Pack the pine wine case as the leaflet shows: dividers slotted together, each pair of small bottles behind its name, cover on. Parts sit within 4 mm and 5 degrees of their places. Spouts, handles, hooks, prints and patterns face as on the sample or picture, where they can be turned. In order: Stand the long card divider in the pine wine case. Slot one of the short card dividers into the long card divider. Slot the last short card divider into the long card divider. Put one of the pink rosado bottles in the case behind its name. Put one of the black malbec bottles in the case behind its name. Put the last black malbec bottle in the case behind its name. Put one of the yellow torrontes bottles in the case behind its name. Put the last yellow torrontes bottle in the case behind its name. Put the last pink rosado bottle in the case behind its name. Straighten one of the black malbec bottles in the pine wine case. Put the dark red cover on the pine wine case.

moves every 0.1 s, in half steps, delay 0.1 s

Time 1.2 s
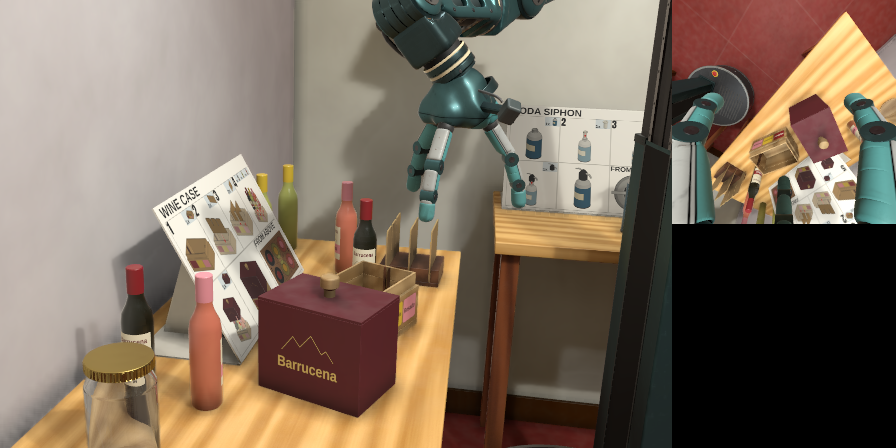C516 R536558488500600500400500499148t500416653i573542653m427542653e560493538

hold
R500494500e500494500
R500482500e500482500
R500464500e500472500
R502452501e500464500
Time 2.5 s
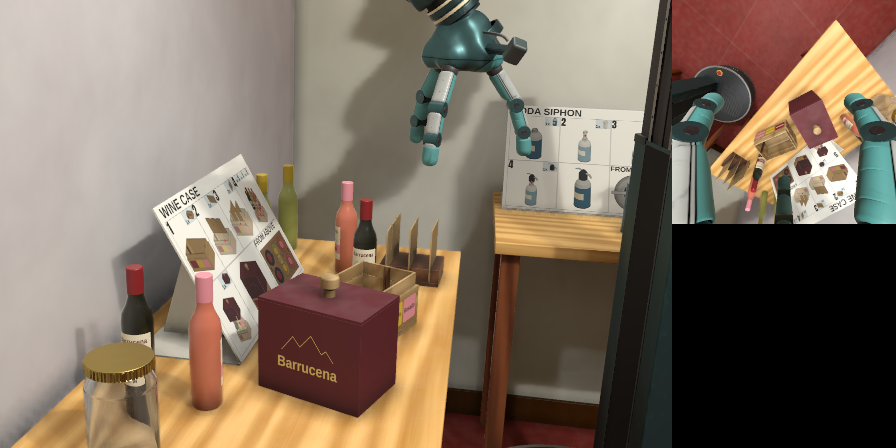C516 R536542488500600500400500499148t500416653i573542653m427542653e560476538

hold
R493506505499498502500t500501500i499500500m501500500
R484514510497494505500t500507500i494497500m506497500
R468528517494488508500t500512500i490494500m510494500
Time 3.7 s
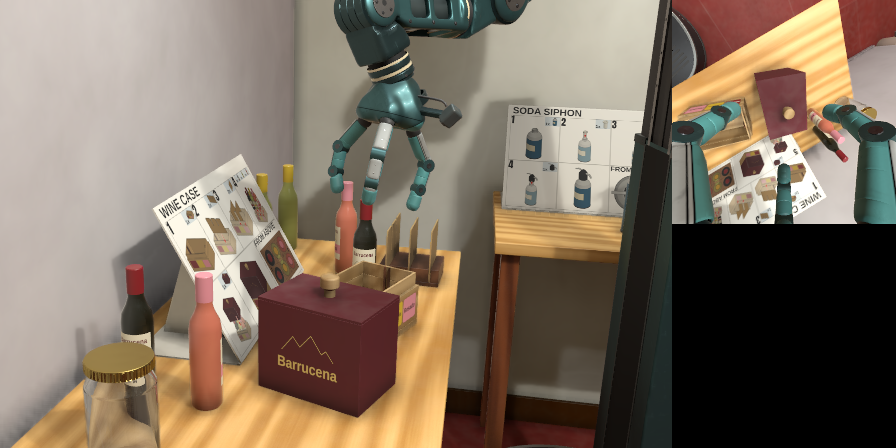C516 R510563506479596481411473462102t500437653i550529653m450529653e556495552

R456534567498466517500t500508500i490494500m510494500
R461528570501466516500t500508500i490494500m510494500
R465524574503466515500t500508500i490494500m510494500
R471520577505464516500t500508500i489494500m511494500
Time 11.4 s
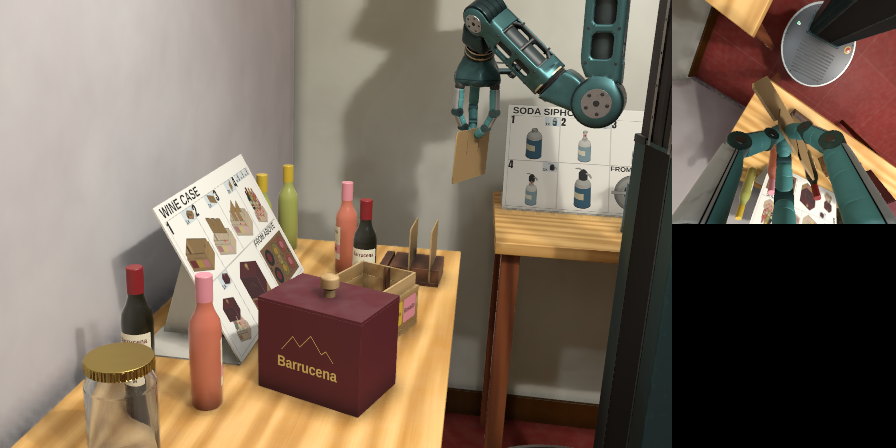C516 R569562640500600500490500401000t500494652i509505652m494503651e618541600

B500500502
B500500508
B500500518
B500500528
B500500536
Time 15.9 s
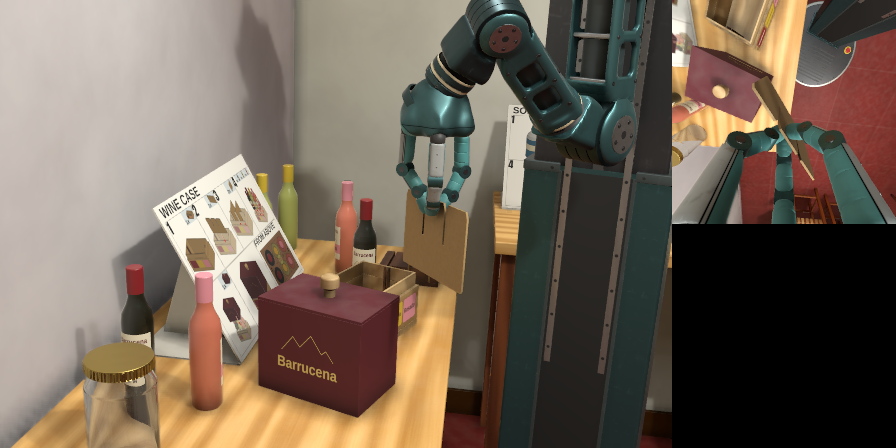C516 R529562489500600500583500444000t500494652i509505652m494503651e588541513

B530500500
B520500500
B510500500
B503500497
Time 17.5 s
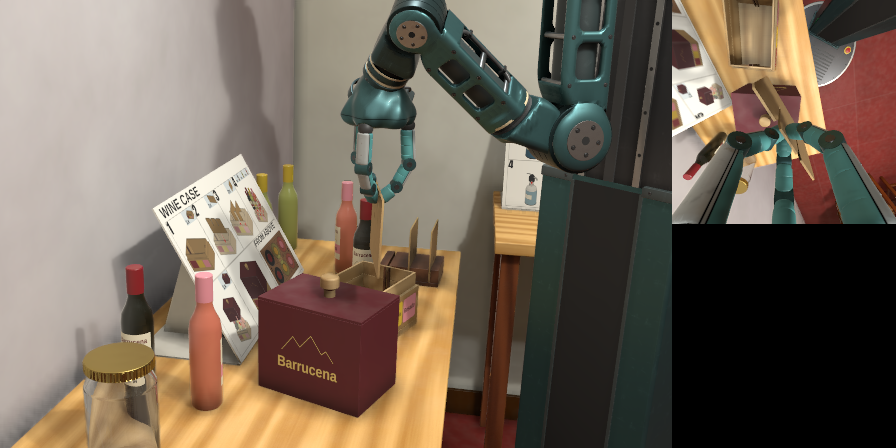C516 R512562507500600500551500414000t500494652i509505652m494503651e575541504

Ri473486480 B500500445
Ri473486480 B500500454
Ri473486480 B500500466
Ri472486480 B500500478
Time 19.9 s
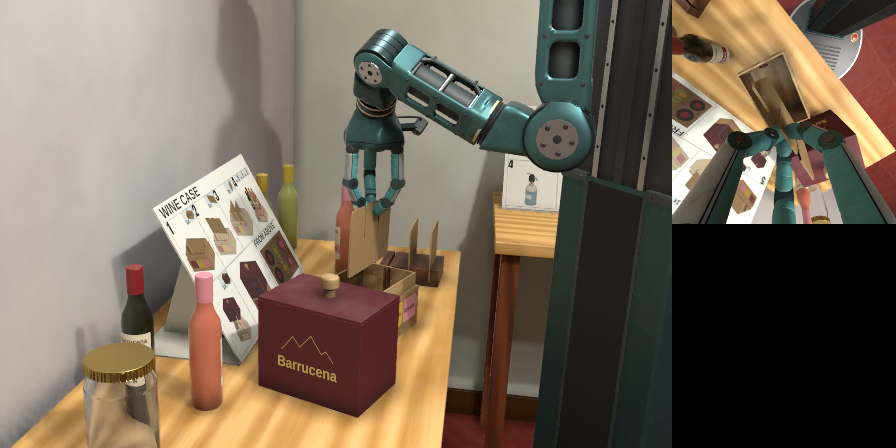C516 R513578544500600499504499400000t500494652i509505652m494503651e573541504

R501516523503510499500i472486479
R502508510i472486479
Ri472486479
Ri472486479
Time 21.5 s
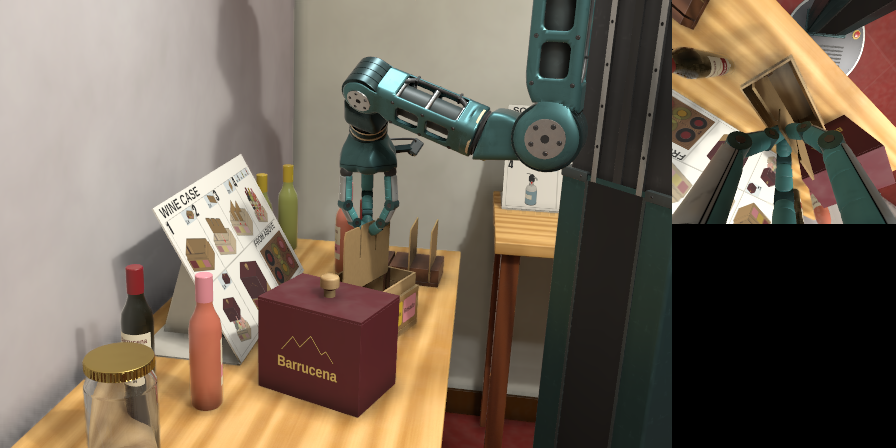C516 R512588548503600500498500400000t500494652i509505652m494503651e570541505

R500550500i472486479
R500550500i474485480
R500548500i478487482
R500544500
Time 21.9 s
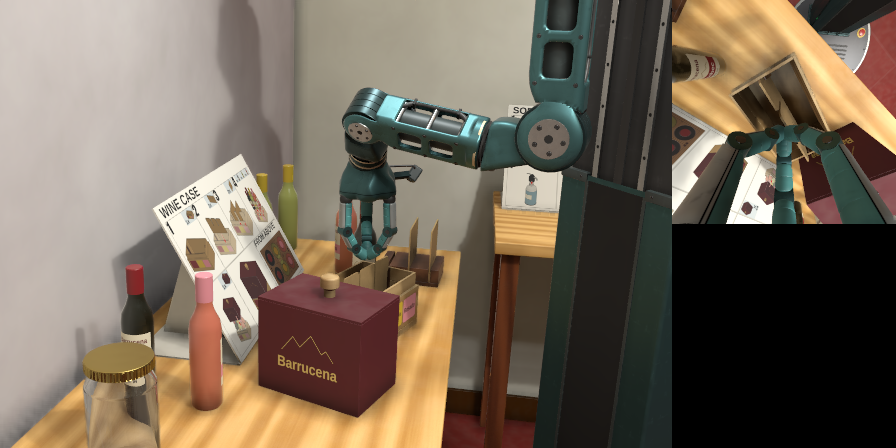C516 R513599548503600499498500400000t500494652i505503651m494503651e571541505

R500534500
R501534498i477487484
R500534500
hold
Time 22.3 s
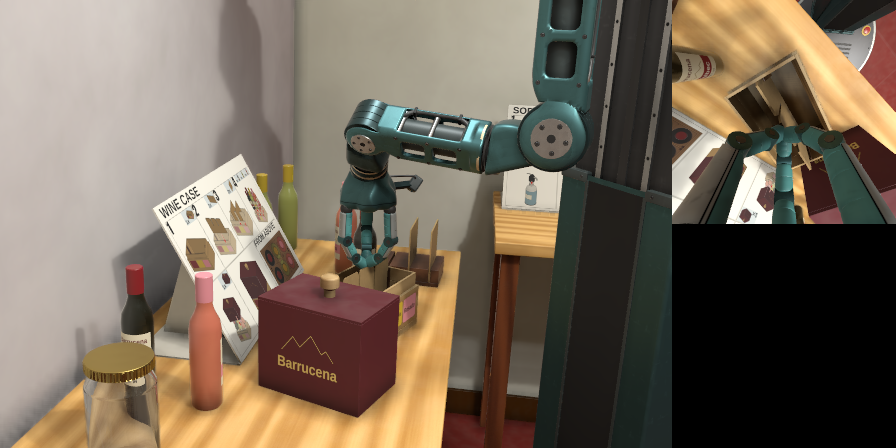C516 R513602548501600501498501400000t500494652i505503648m494503651e571541505

hold
R501532498
R501528498
R501520498i478488486
R501506498
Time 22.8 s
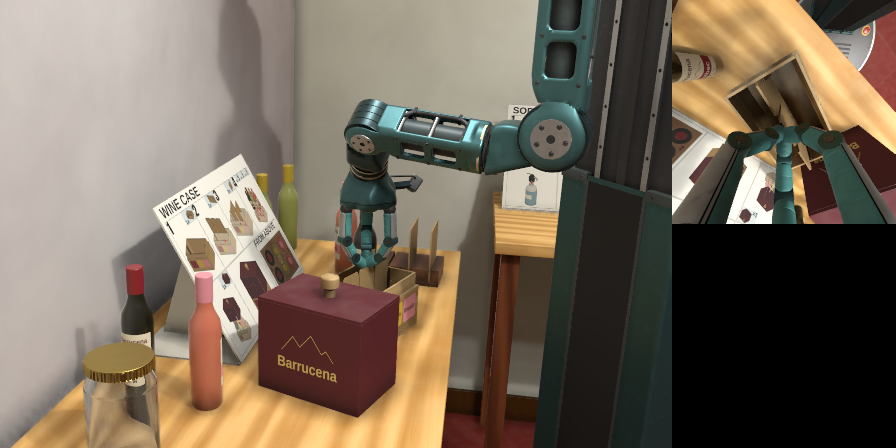C516 R513602548501600500498500400000t500494652i505503648m494503651e571541505

R501486498
R501474498
R500470500
R503480499i477487483
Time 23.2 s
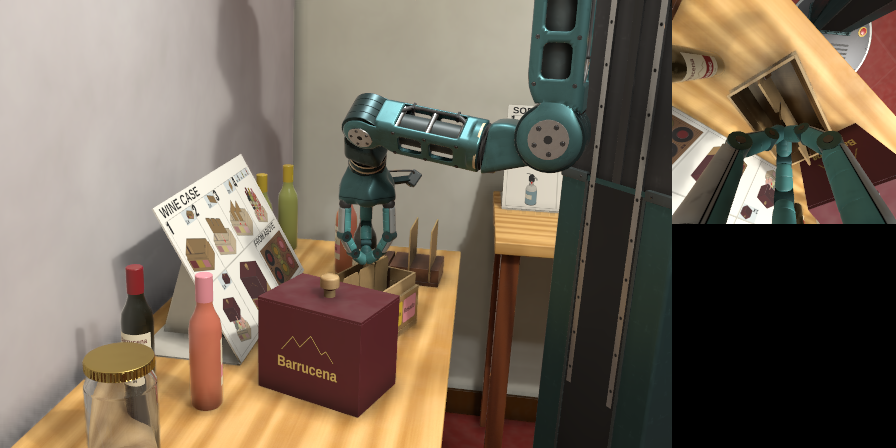C516 R512599548503600500498500400000t500494652i505503650m494503652e572541505

hold
R500498500
R497500501
R501500503t500520487i478487483m523487481
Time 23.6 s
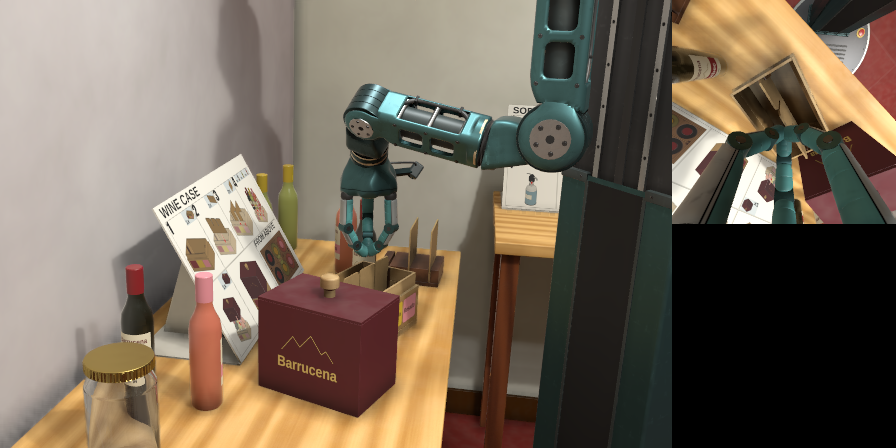C516 R513596548503600500498500400000t500494652i505503650m494503652e572541505

R506498510500504500500t500511492i487493490m514492488
R512496520500508500500t500495498i502501499m499501497
R520494540500512500500t500486500i512507502m489506501
R527490560500518500500t500486501i513507503m488507502
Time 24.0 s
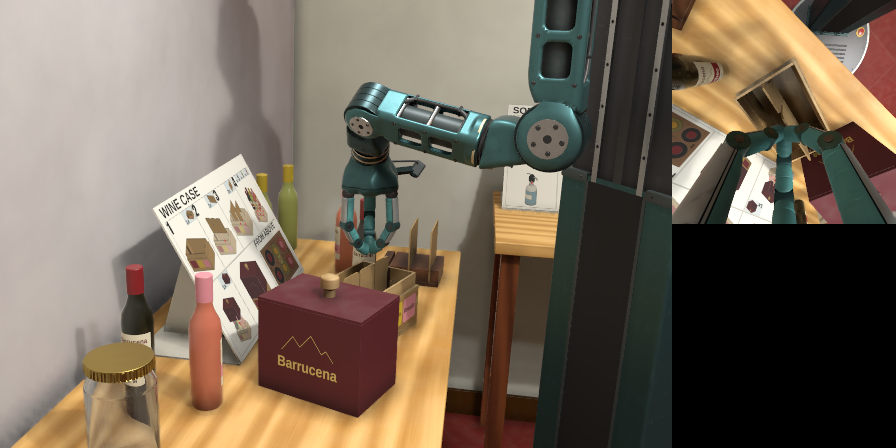C516 R514596550503600499495500400000t500493651i506503649m493504651e571541505

R537486576502524501500m490506503
R542486588503528499500t500496501i505503502m495503501
R545486591503528499500m499501500
R546486594502528501500t500501500i500500501
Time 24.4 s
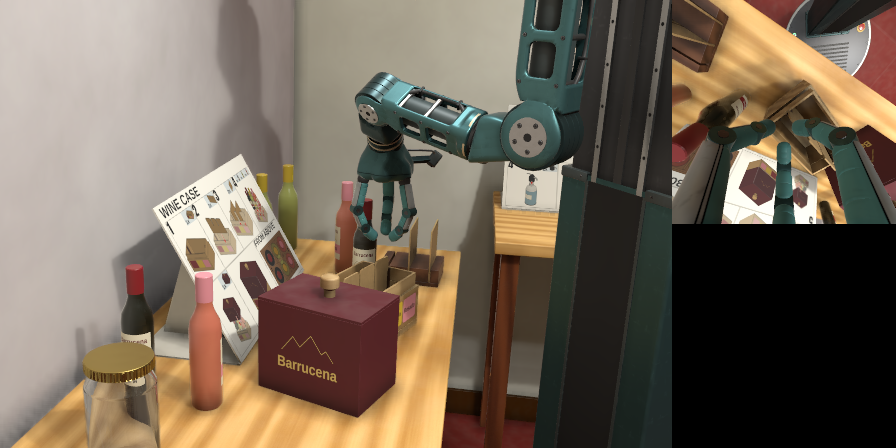C516 R521593566502600499478500402025t500479652i518510652m482510653e567541507

R545492596502530501500i499499500
R541498594502530501500m501500500
R537508594502530501500t500501500
R533516596503530499500
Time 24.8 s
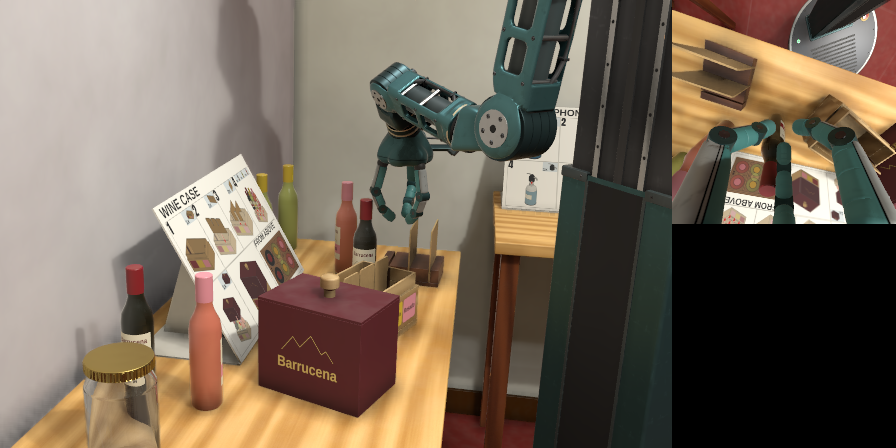C516 R531591587500600499457500410024t500480652i518510653m482510652e560540517

R528522594503530499500
R525526585500528500500
R521524572500522500500
R514518555503516499500
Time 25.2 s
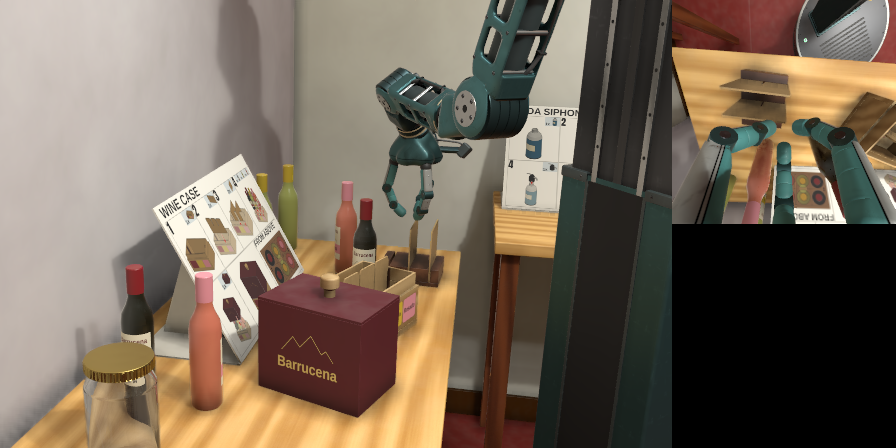C516 R537596607500600499438499422023t500480652i517510653m483510652e554535534

R509512534503512499500
R508506520
R503502508502502501500
hold
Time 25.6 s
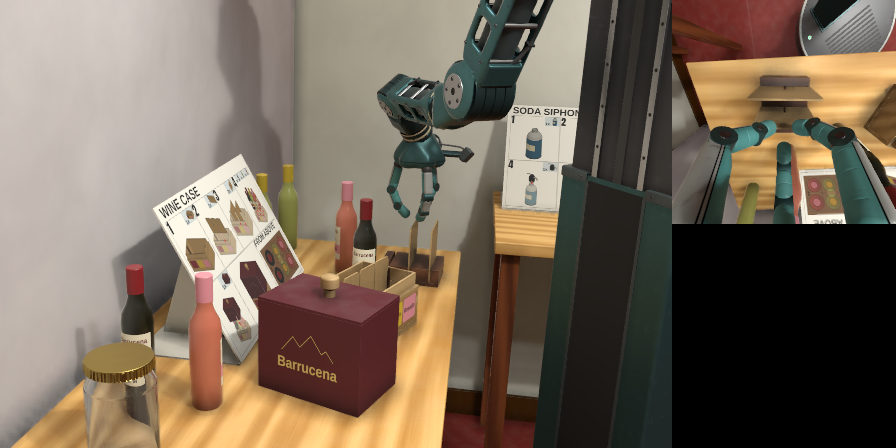C516 R540599617500600500431500428023t500480652i517510653m483510652e552531543

R500500500
hold
hold
R500502500
R499512497
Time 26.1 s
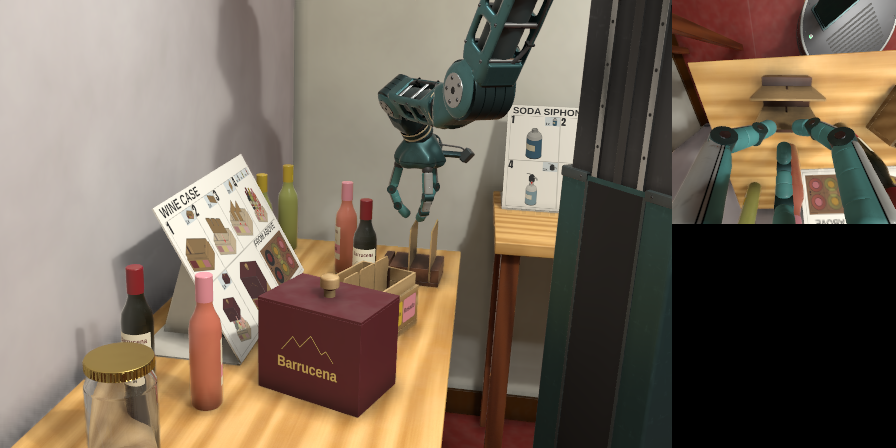C516 R540599617500600500431500428023t500480652i517510653m483510652e552531544

R500522496
R499530497498502499500
R500534500
R500522500
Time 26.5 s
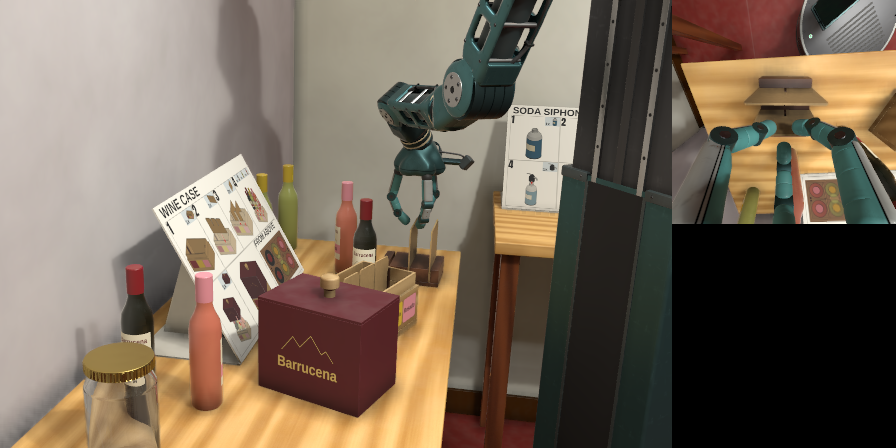C516 R540604616500600499430500428023t500480652i517510653m483510652e552530545

hold
hold
hold
Rt500505500i495497500m504498500
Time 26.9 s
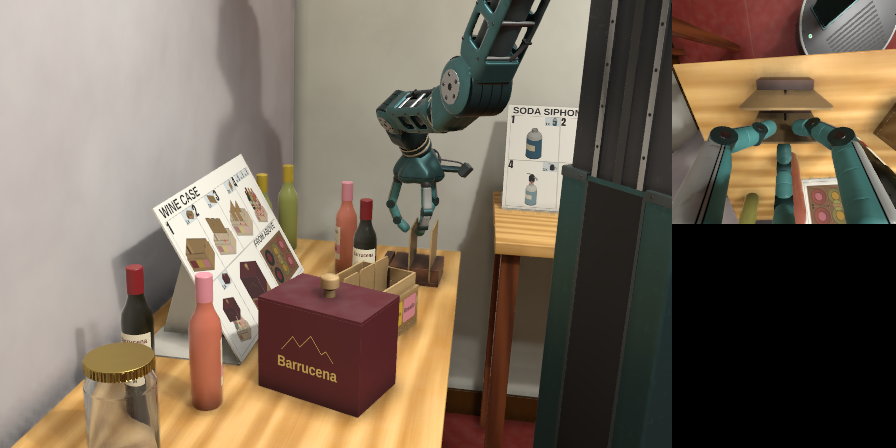C516 R540606616500600499430500429023t500480652i517510653m483510652e552530545

hold
Rt500505500i495497500m504498500
Rt500505500i495497499m504497500
Rt500505500i495497499m504497500
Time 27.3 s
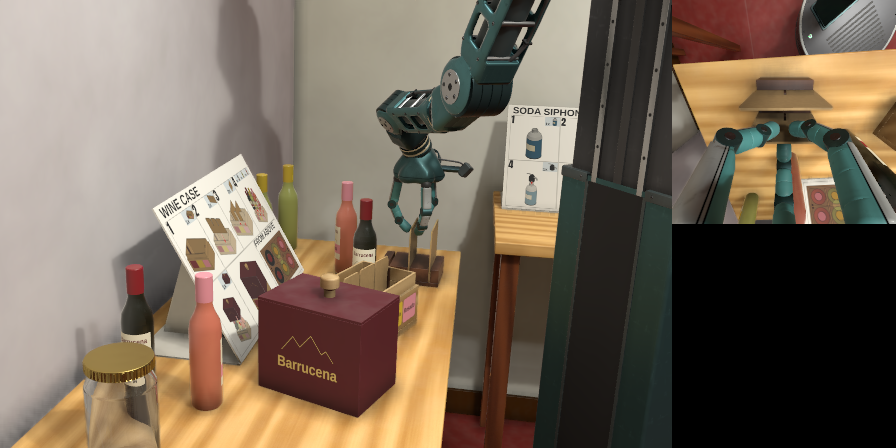C516 R540606616500600499430500428014t500485652i513508653m486508652e552530545

Rt500505500i495497500m504497500
Rt500505500i496498500m505497500
Rt500505500i496497500m501500500
Ri499499499m502499499
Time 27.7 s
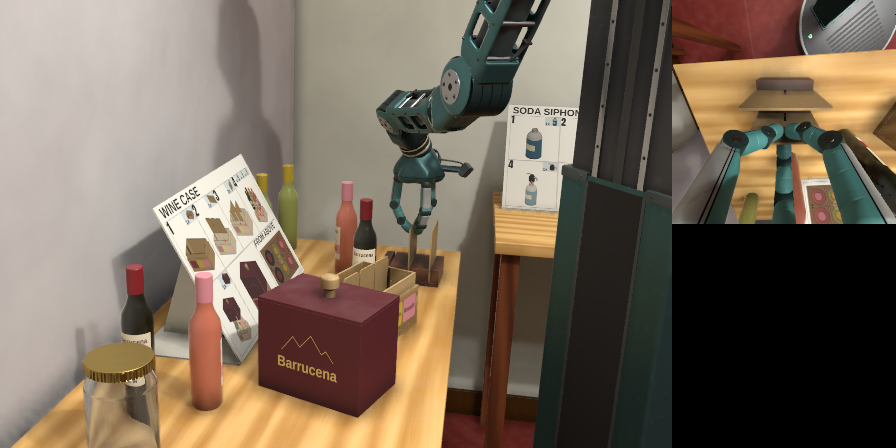C516 R540606616500600499430500428004t500490653i509505653m489506653e552530545

Rt500508495i489494493m512493493
Rt500515490i480489485m522487485
Rt500520486i474485479m528484479
R500494500
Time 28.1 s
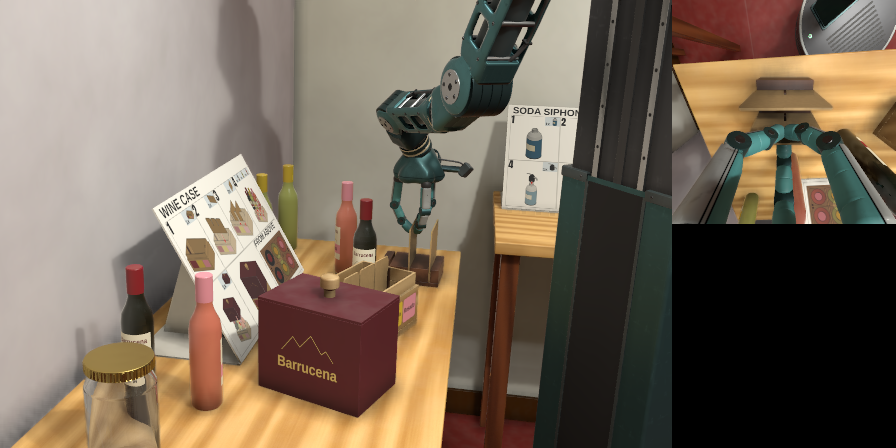C516 R540606616500600499430500429000t500493652i506504652m491505653e552530545

R500484500t500517489i478487482
R500466500
R500444500
R498432495501496498500
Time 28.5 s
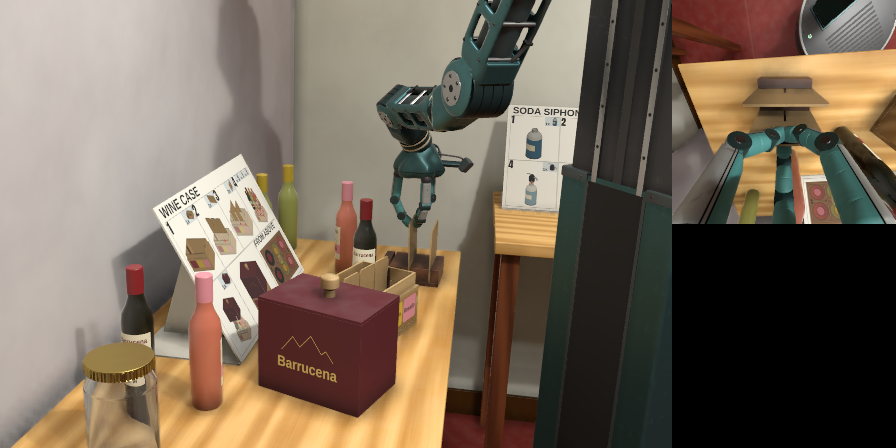C516 R540603616500600499430500428000t500496650i504502650m490506653e552530544

R497432485500492500500
R494440468500484500500
R489450449500474500500
R483460433498468499500
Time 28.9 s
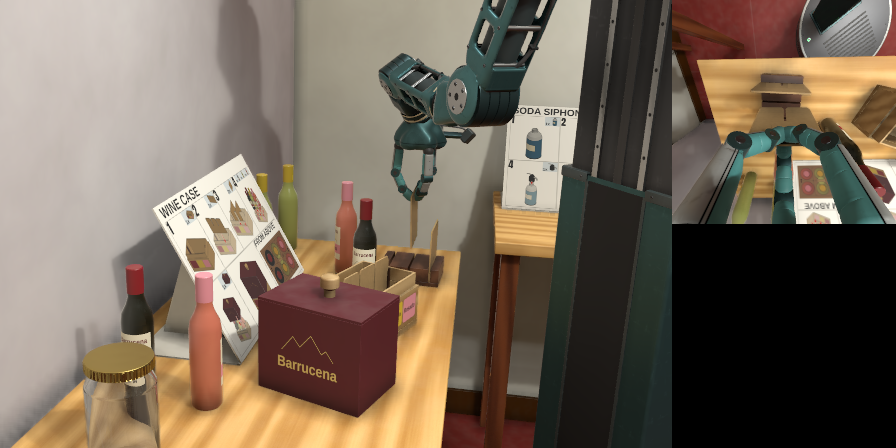C516 R539588613500600500435500424000t500496650i504502650m490506653e554533539

R482468423498466499500
R479476419500464500500
R477480418500462500500
R476482417497464501500
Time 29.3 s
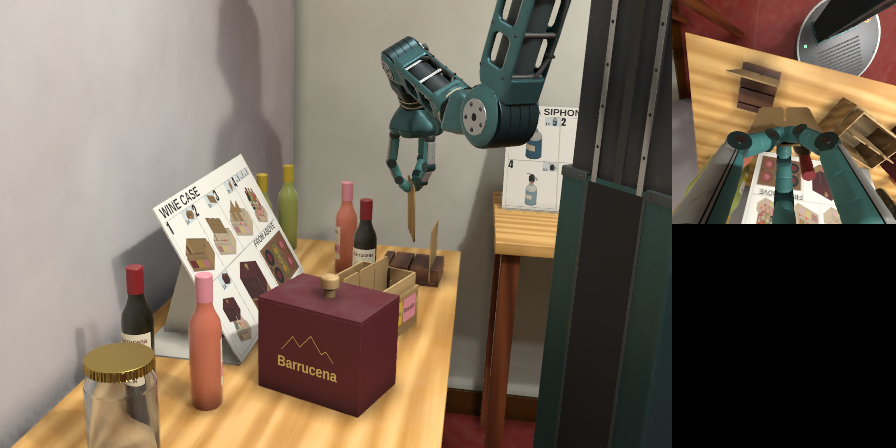C516 R535581597501600501457501410000t500496650i504502650m490506653e558539524

R475484419497464501500
R472486420500464500500
R471486422500464500500
R468488424497464501500
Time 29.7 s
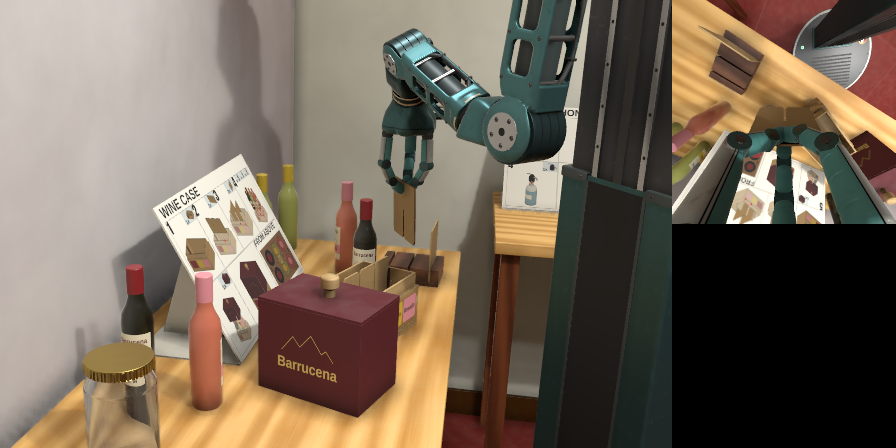C516 R530577578501600501483501401000t500496650i504502650m490506653e564541511

R465490425497464501500
R461494428499464502500
R458498430499464502500
R458500433497464501500
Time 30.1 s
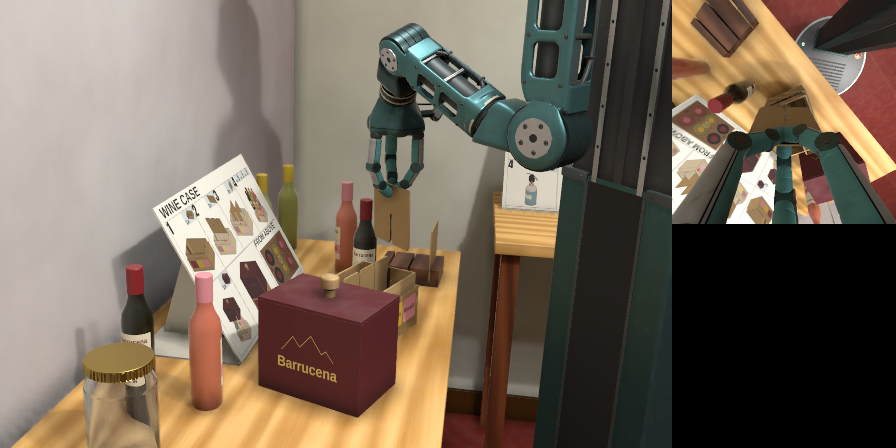C516 R522575562501600501511501401000t500496650i504502650m490506653e571541504

R459502436498464499500
R463504442500468500500
R469506452499474502500
R477506466499482502500
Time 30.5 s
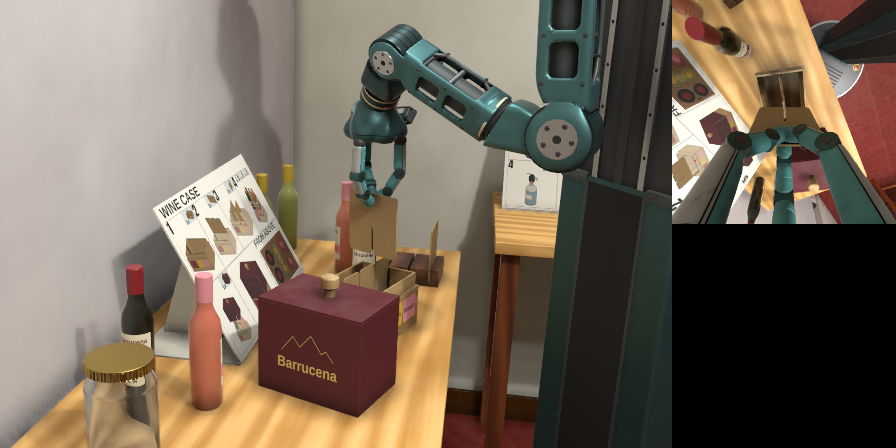C516 R514575547501600501537501407000t500496650i504502650m490506653e575541503

R484504478497488501500
R490502488497494501500
hold
hold
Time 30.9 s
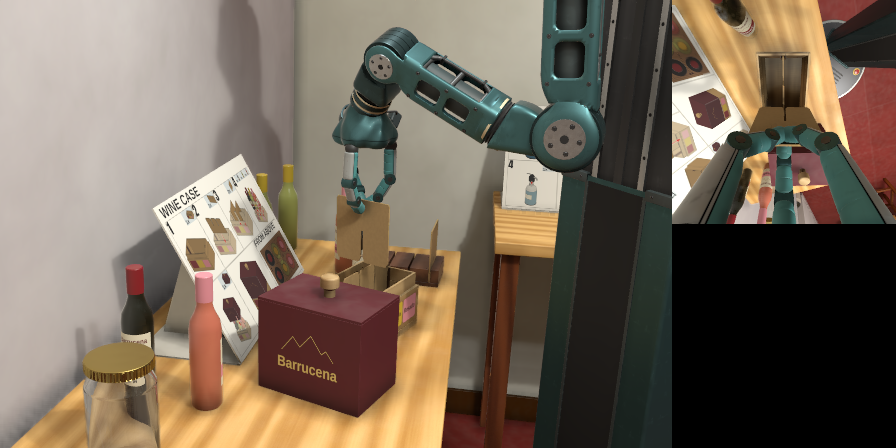C516 R510576542501600500547500411000t500496650i504502650m490506653e576540503

hold
hold
hold
R500506504495498502500
R499516506491496504500
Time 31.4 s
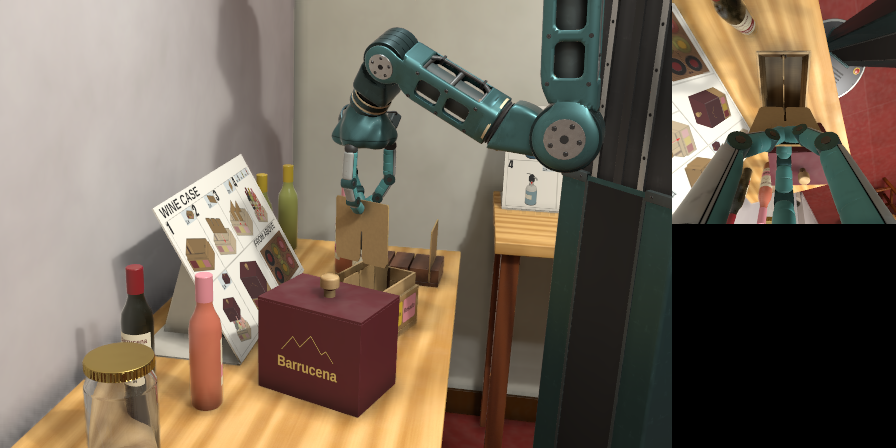C516 R510576542500600500547500412000t500496650i504502650m490506653e576540503

R499528506
R501538503
R501546498
R501550498
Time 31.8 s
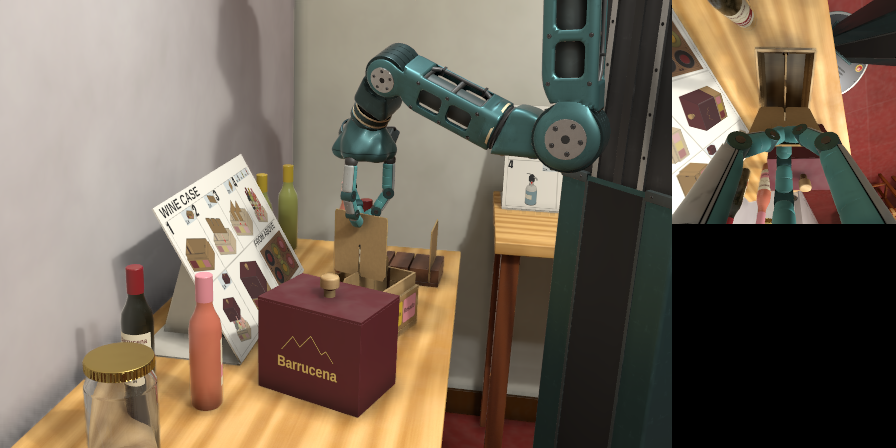C516 R510583543499600496548497412000t500496650i504502650m490506653e576540502

R504556497498500499500
R504560497
R503558499
R503554499
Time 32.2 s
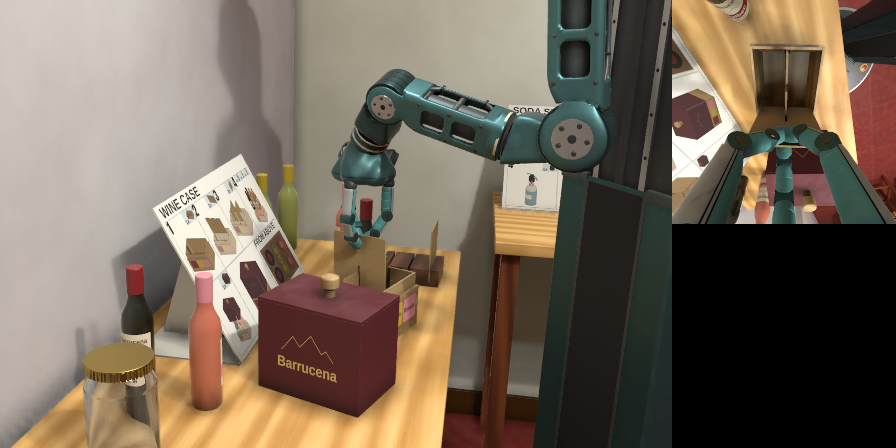C516 R509592543498600496548497412000t500496650i504502650m490506652e578540501

R504546497
R504538497
R504526497
hold
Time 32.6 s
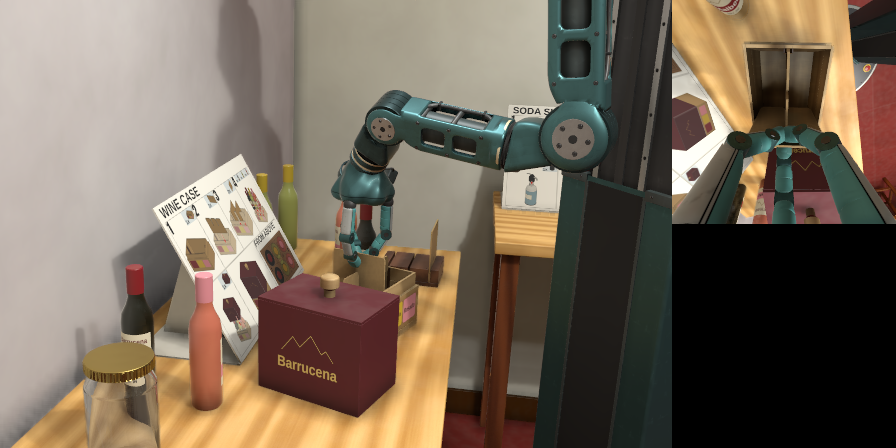C516 R509599543498600496548497412000t500496650i504502650m490506652e578540501

hold
hold
R499500502500500500500
hold
hold
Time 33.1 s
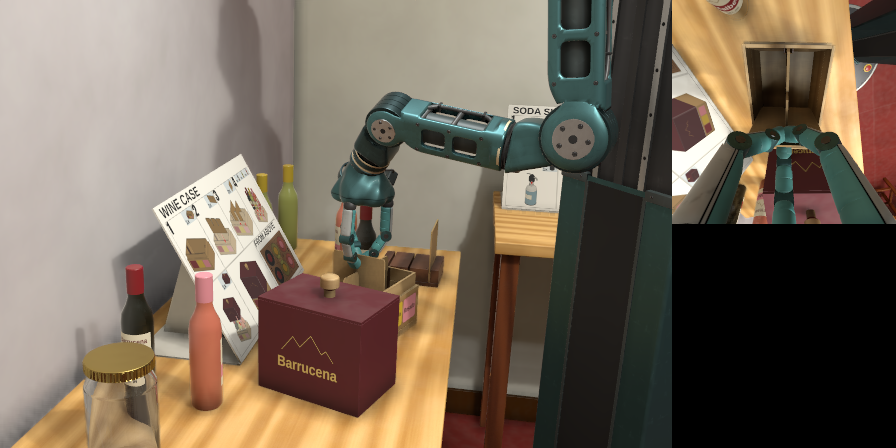C516 R509599543497600496548497412000t500496650i504502650m490506653e578540501

R498502499
R500500500
hold
Rt500516489
Rt500515489i479488482
hold
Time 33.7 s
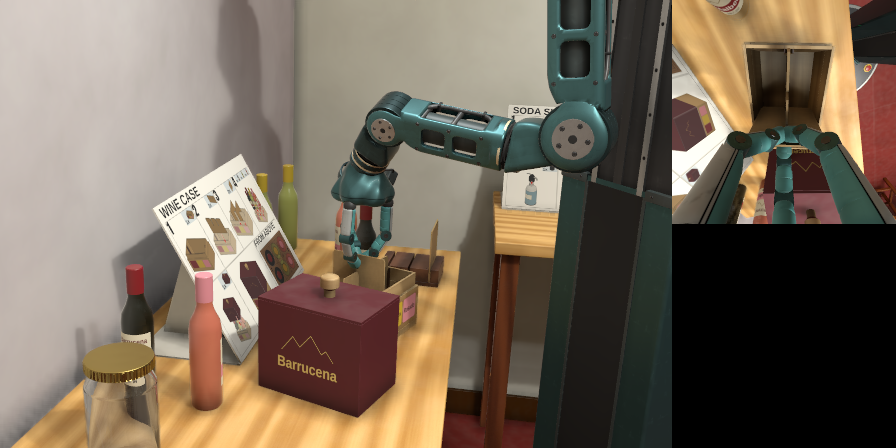C516 R509599543497600496548497412000t500495650i504502650m490506653e579540501

Rt500511491i484491486m524486483
Rt500499497i497498495m511494492
Rt500486502i512507502m497501499
Rt500482503i517510504m493504500
Rt500482504i517510505m492504501
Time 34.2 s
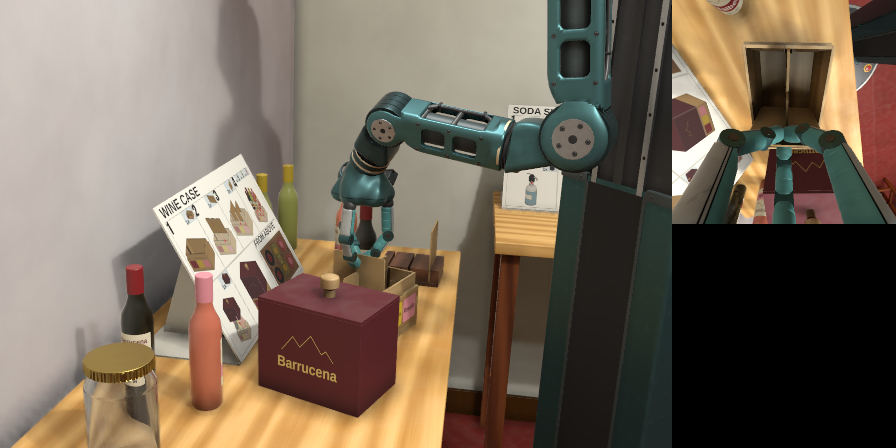C516 R509599543497600496548497412006t500488650i508505650m489506652e579540501

Rt500491502i510506503
R500498500t500499500i502501500m498501500
R502496496499500497500
R502482496t500503500i497499500
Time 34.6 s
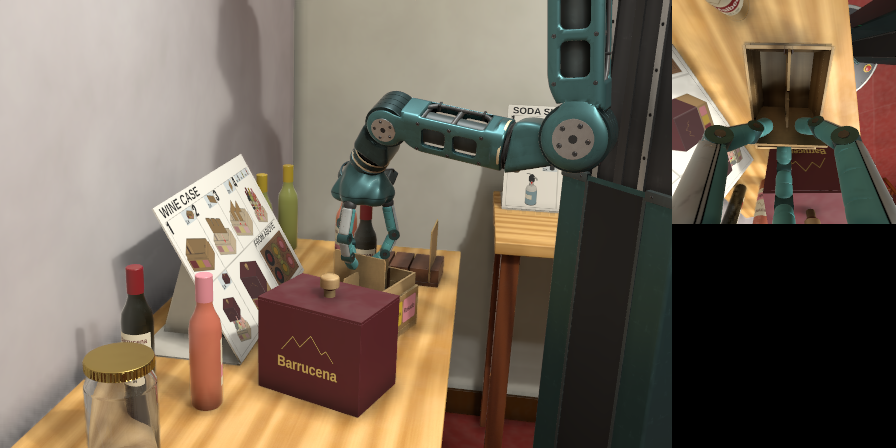C516 R509599543498600496548497412028t500476652i521512653m483510653e579540501

R501462498t500502500i498499500
R499456497502500501500t500502500i498499500
R499462497503500499500
R497482494504502497500t500501500
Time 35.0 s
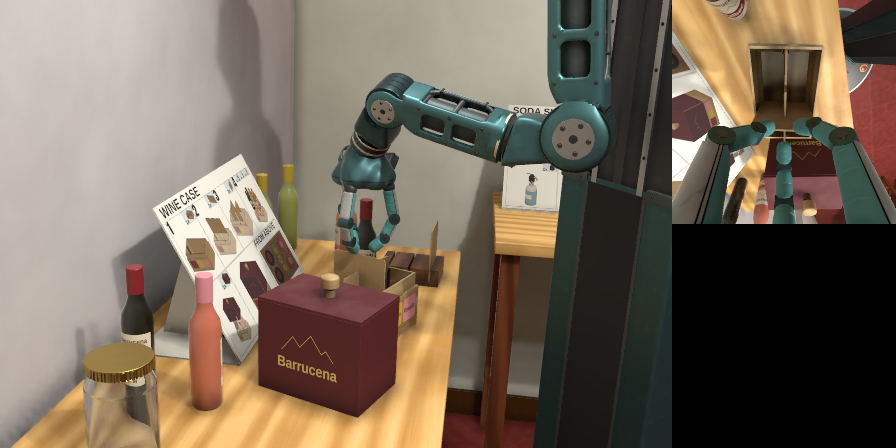C516 R510591542498600496548498412024t500479652i518511653m483510652e579540501

R493502487505502498500
R494512486505502498500t500501500i499499499
R497514489
R497514494i499499500
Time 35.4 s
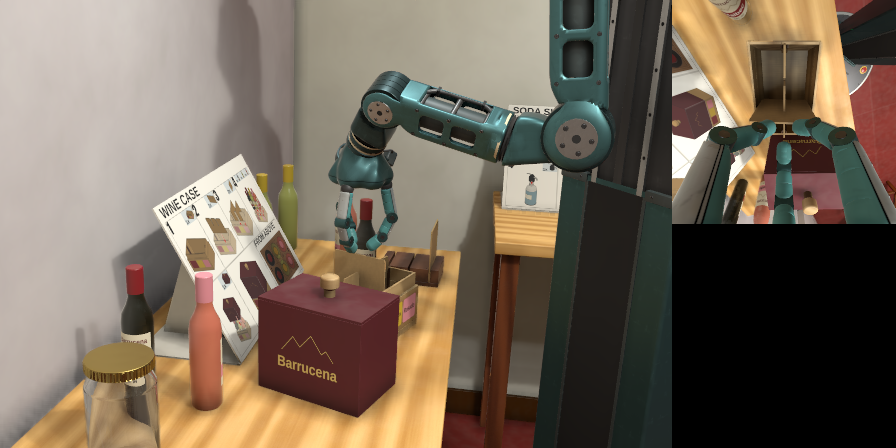C516 R509591540500600500547500412023t500480652i518510652m483510652e579540502

R499514497
R500516500
R500520500
R500526500
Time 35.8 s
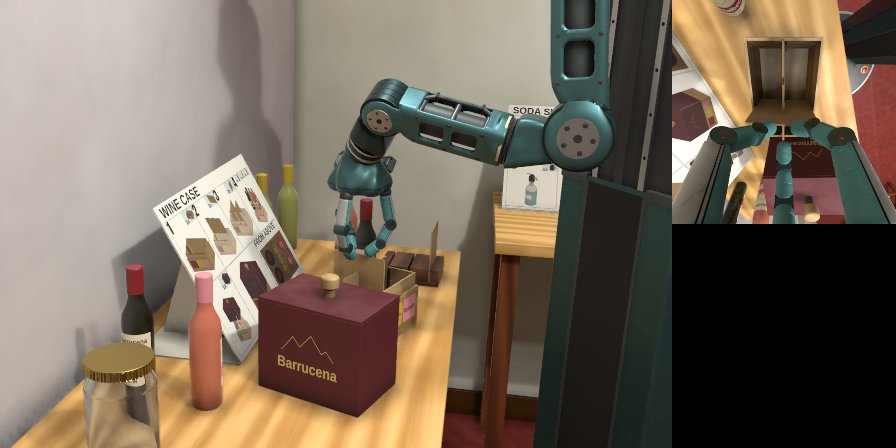C516 R508594540500600500547500412022t500481652i516509652m483510652e579540502

R500532500
R500532500t500501500i499499500m504498499
R501532498t500504498i495497498m508496496
R501528498t500506498i493496497m509495496
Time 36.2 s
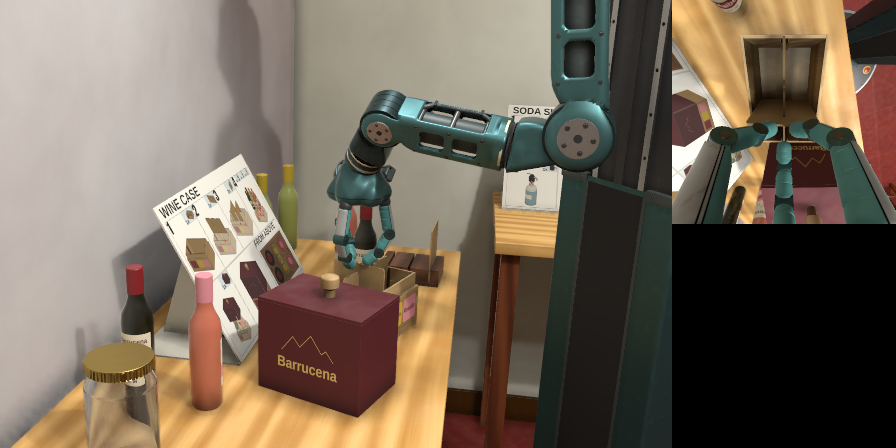C516 R508598540499600500547501412018t500482651i514508651m485509652e579540502

R504526497t500504499i496497498
R505526496m502499499
R505526496t500497502i501501501m499500500
R504520497t500495503i503502502m497502502
